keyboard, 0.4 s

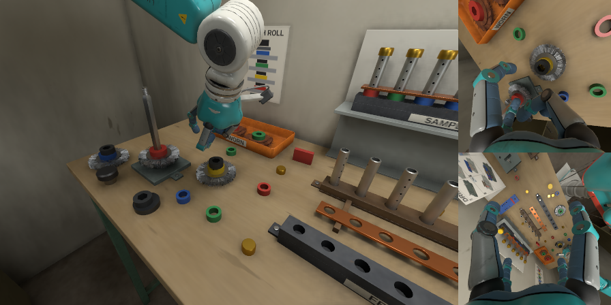R 369 -249 30, 0 100 0, -89 0 46, 126, tips 0 -73 123, 72 0 123, 0 72 123, -72 0 123. L -31 198 382, -16 90 42, 88 32 -35, 9, tips 0 -23 85, 45 0 124, 0 -45 123, -19 0 91. Base. Head 28 31. Camera 309, 0 52 85, 100 0 0

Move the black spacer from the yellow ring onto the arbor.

L> d7 f41 s1 x1
